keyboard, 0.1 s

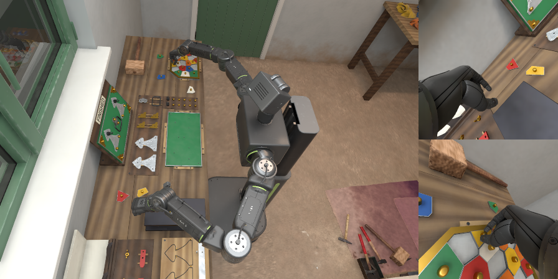R -96 1219 1459, -1 100 0, -76 -1 65, 0, tips 13 30 105, 13 50 105, 6 37 62, -8 33 54, -18 33 49. L -148 1110 412, 0 100 0, 99 0 -14, 10, tips 13 -24 105, 13 -56 105, 5 -36 62, -8 -34 56, -18 -33 50. Base. Camera 1251, 9 81 57, 99 -11 0

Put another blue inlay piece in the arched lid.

R> d1 r4 x1 middle 0 0 -1
